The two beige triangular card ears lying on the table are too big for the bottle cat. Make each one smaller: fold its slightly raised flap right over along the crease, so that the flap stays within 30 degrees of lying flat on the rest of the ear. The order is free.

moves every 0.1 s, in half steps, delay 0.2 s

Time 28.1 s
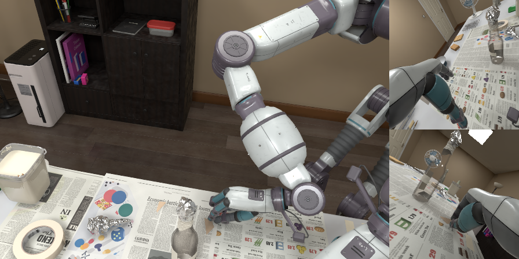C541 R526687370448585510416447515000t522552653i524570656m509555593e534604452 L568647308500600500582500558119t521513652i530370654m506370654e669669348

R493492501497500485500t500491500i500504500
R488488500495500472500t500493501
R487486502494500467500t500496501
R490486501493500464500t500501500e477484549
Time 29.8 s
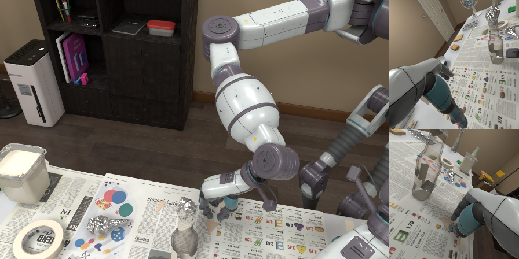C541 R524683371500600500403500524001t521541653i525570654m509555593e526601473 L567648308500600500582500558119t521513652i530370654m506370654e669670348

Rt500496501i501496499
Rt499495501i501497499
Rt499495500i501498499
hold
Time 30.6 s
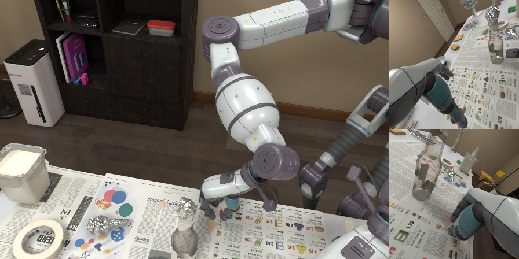C541 R524683371500600500403500524007t520532654i528563652m509555593e526601473 L567648308500600500582500558119t521513652i530370654m506370654e669670348

hold
R494502503498506495500i501498499
R486506508497514489500t500499500
R479508513494520485500
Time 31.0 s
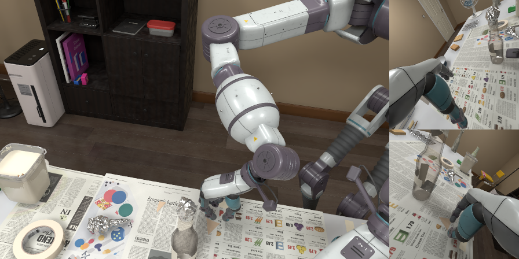C541 R524683371500600500403500524011t519527654i529561651m509555593e526601473 L567648308500600500582500558119t521513652i530370654m506370654e669670348

R477510517494522483500
R475510516494524483500e497508521
R477512512492522482500
R483512509493512484500
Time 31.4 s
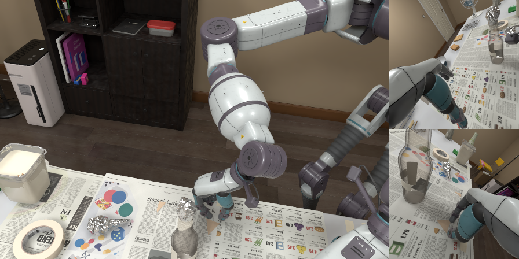C541 R520685373512599495409513539011t519527654i529560650m509555593e525604477 L568648308500600500582500558119t521513652i530370654m506370654e669670348

R489512507495504488500
hold
R500502500
hold
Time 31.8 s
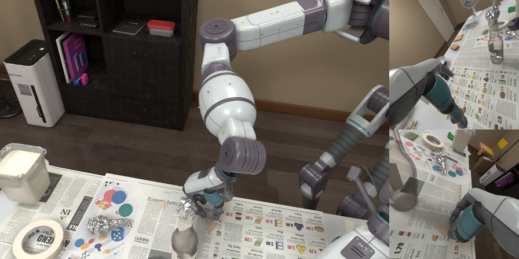C541 R517687375521597489414523545011t519526654i529560650m509555593e525606481 L567648308500600500582500558119t521513652i530370654m506370654e669670348

hold
hold
hold
R500500500
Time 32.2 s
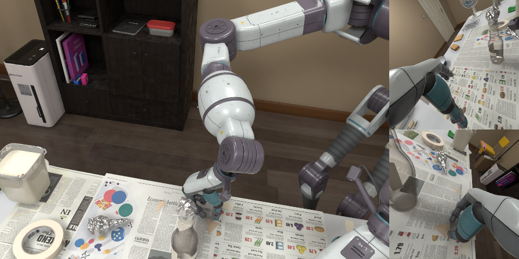C541 R517687375521597489414524545011t519526654i529560650m509555593e525606481 L567648308500600500582500558119t521513652i530370654m506370654e669670348

Rt500505500
hold
hold
Rt501504500
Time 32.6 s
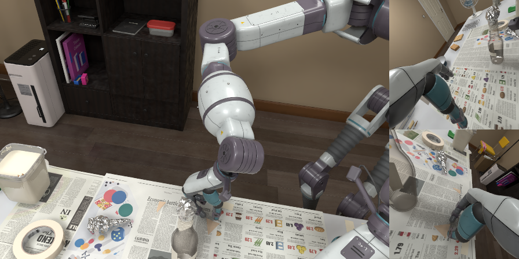C541 R517687375521597489414524545010t519527654i529560650m509555593e525606481 L568648308500600500582500558119t521513652i530370654m506370654e669670348

hold
hold
hold
hold
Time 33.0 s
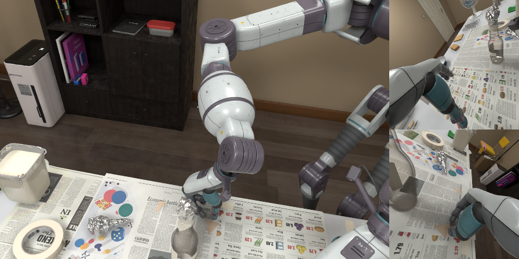C541 R517687375521597489414524545004t520533654i529560650m509555593e525606481 L568648308500600500582500558119t521513652i530370654m506370654e669670348

Rt500499500
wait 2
R500502500499506497500
R501504503497514494500
R501504503497514494500
R502504501498508496500
R501504498
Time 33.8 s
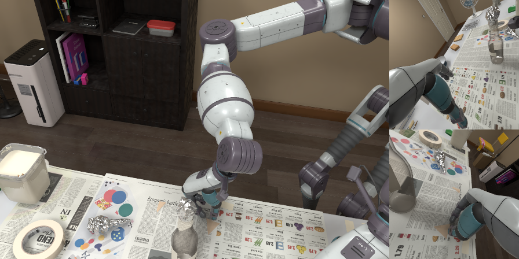C541 R517688375523596486418527550005t520533654i529560650m509555593e526608481 L568648308500600500582500558119t521513652i530370654m506370654e669670348

R500504500
R500504500
R500504500
R500504500
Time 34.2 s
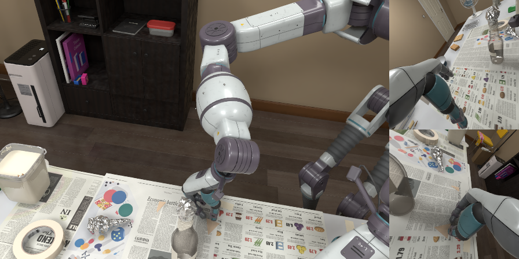C541 R518689375523596485419528552005t520533654i529560650m509555593e526608481 L568648308500600500582500558119t521513652i530370654m506370654e669670348

R500504500
R500504500
R500500500
hold
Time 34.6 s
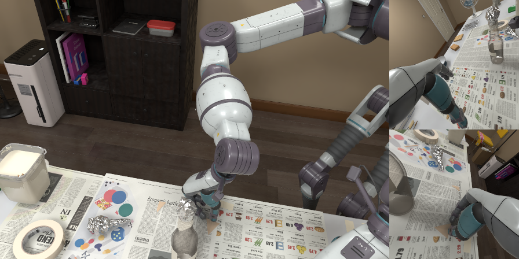C541 R518689375523596485419528552005t520533654i529560650m509555593e526609481 L568648308500600500582500558119t521513652i530370654m506370654e669670348

hold
hold
hold
hold
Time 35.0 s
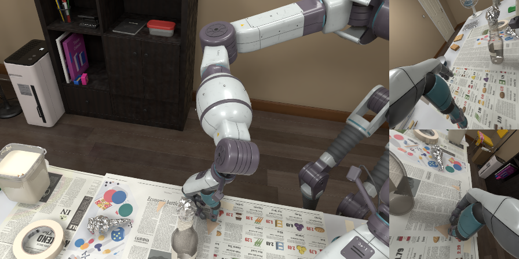C541 R518689375523596485419528552004t520533654i529560650m509555593e526609481 L568648308500600500582500558119t521513652i530370654m506370654e669670348

hold
Rt499497500
Rt499495500
hold
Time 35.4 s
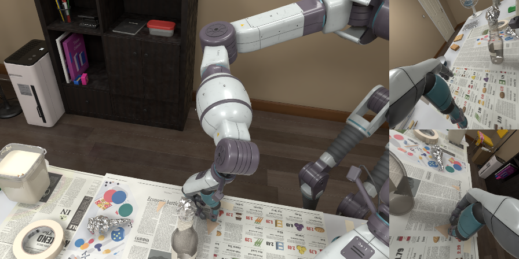C541 R518689375523596485419528552004t520532654i529560650m509555593e526609481 L568648308500600500582500558119t521513652i530370654m506370654e669670348

hold
hold
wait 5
R501498498505500507500
R503498495508500514500
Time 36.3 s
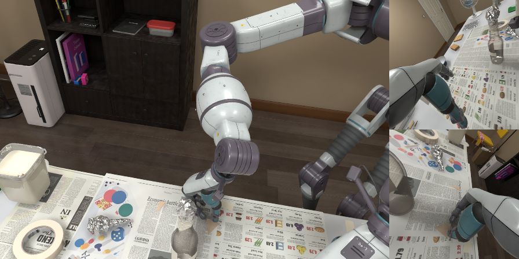C541 R518689375523596485419528552009t519528654i529560650m509555593e526609481 L568648308500600500582500558119t521513652i530370654m506370654e669670348

R507498492508500514500
R507500495507500511500
R506500497505500507500
R505502498502500504500
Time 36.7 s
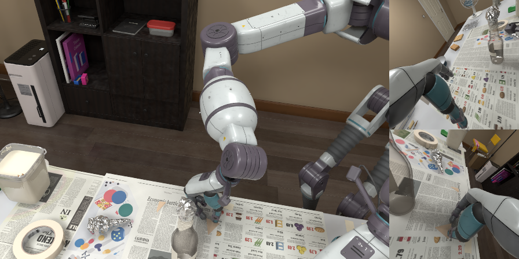C541 R518689374515598490417518553009t519528654i529560650m509555593e527608476 L567648308500600500582500558119t521513652i530370654m506370654e669670348

R504502498502500504500
R503500499504500505500
R501500498
R501502498501500503500t501499500
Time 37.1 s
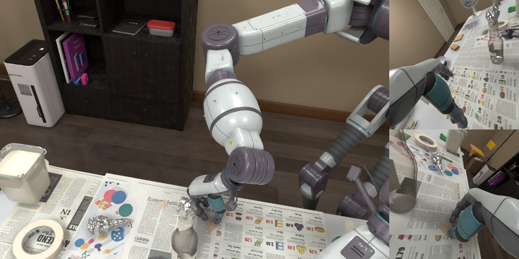C541 R519689374512599492417514553009t519528654i529560650m509555593e527608475 L568647308500600500582500558119t521513652i530370654m506370654e669670348

hold
hold
Rt502500501
Rt502501501
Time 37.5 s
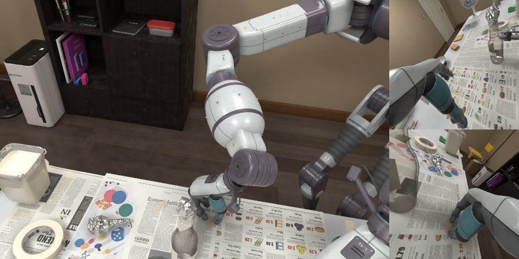C541 R519689374510599493416512553010t519527654i529560650m509555593e527608474 L568647308500600500582500558119t521513652i530370654m506370654e669670348

Rt502502501
Rt501501500
Rt501499500
Rt501499499
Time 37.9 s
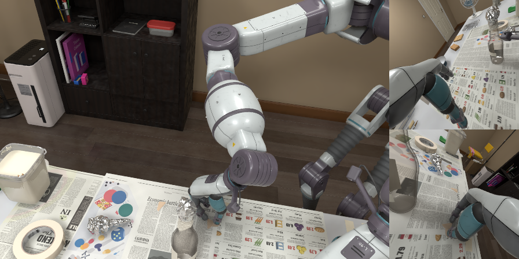C541 R519689374510599493416512553009t520528655i529560650m509555593e527608474 L568647308500600500582500558119t521513652i530370654m506370654e669670348

hold
Rt501499499
Rt501499500
hold
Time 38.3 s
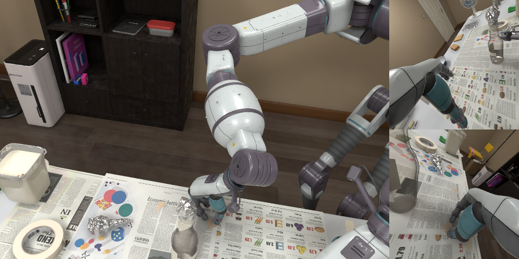C541 R519689374510599493416512553010t520527654i529560650m509555593e527608474 L568648308500600500582500558119t521513652i530370654m506370654e669670348

R500502500t501502500
Rt501503500
hold
hold
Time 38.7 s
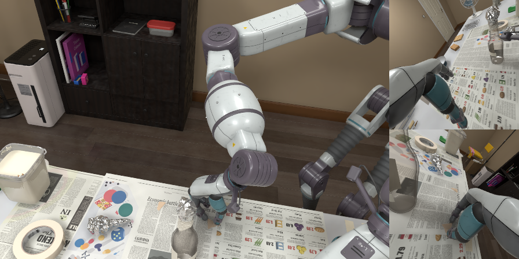C541 R519689374510599493416512553010t521527654i529560650m509555593e527608474 L568647308500600500582500558119t521513652i530370654m506370654e669670348

Rt501503500
hold
hold
hold
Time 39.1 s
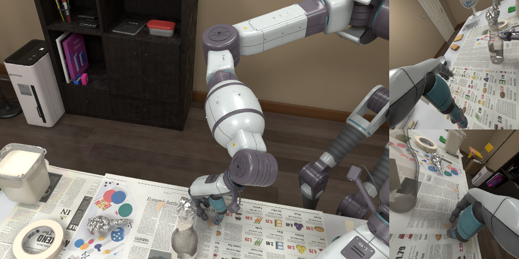C541 R519689374510599493416512553009t521528654i529560650m509555593e527608474 L568647308500600500582500558119t521513652i530370654m506370654e669670348

hold
Rt500501500
hold
hold
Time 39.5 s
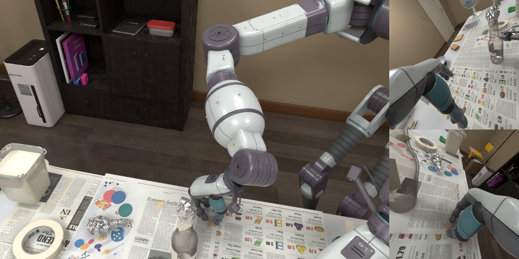C541 R519689374510599493416512553008t521529654i529560650m509555593e527608474 L568647308500600500582500558119t521513652i530370654m506370654e669670348

Rt501500500
hold
hold
hold
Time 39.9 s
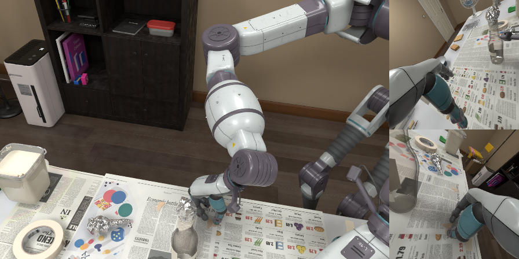C541 R519689374510599493416512553009t521528654i529560650m509555593e527608474 L568647308500600500582500558119t521513652i530370654m506370654e669670348

hold
hold
hold
hold
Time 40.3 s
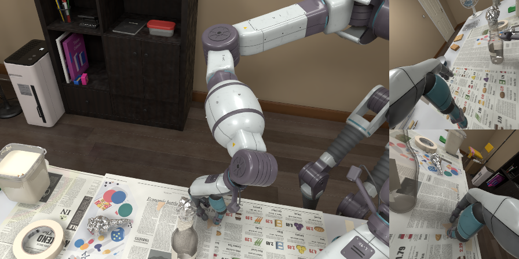C541 R519689374510599493416512553009t521528654i529560650m509555593e527608474 L568647308500600500582500558119t521513652i530370654m506370654e669670348

hold
R501504503500508500500
R502504504501514498500
R501504503501510498500
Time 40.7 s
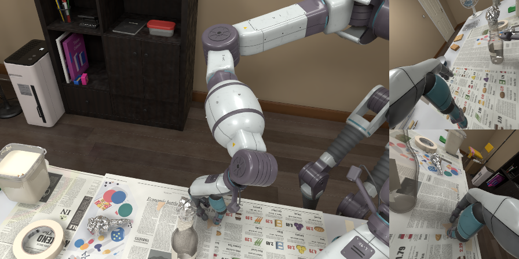C541 R519689374510599493417512554009t521528654i529560650m509555593e527609474 L568647308500600500582500558119t521513652i530370654m506370654e669670348

R500504500500504500500t500501500
hold
Rt501502500
hold
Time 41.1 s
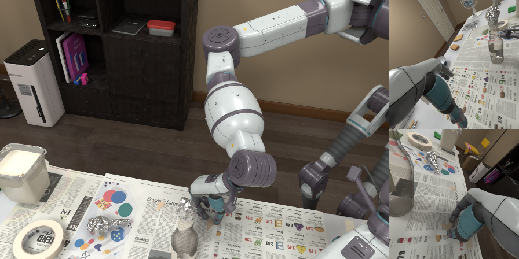C541 R519689374511599492420513559009t521528654i529560650m509555593e528609474 L568647308500600500582500558119t521513652i530370654m506370654e669670348

hold
R499502502
Rt501501500i501499499
Ri500499499
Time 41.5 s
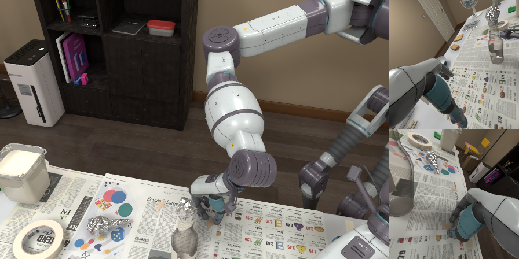C541 R519689374511599492420513559008t521529654i529560650m509555593e528609474 L568647308500600500582500558119t521513652i530370654m506370654e669670348

Rt500499500i500498499
Ri500498499
hold
hold
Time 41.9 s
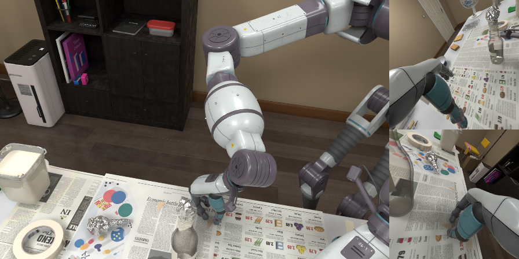C541 R519689374510599492420513559008t521529654i530559649m509555593e528609474 L568647308500600500582500558119t521513652i530370654m506370654e669670348

hold
hold
hold
Rt501501500
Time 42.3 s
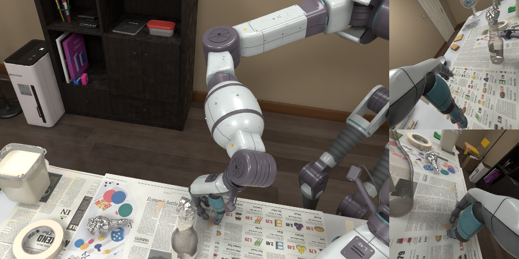C541 R519689374510599492420513559008t521528654i530557648m509555593e528609474 L568647308500600500582500558119t521513652i530370654m506370654e669670348

hold
hold
Rt501502500
R500504500500502500500
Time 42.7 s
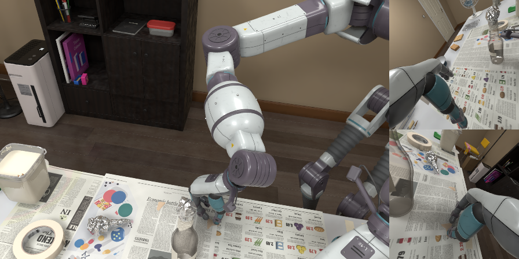C541 R519689374510599492420513559007t521528654i530557648m509555593e528609474 L568647308500600500582500558119t521513652i530370654m506370654e669670348

R501504503498508496500
R500506504497510494500
R498504503498508496500t500501500
Rt500500501
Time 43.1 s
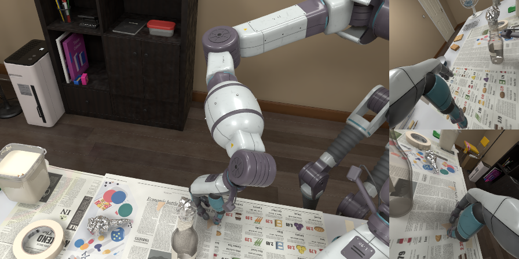C541 R520689375512599491422515561007t522529654i530557648m509555593e528610474 L568647308500600500582500558119t521513652i530370654m506370654e669670348

R500504500t500499500
Rt500498500
Rt499495500i499499499
Rt499495500i500499499
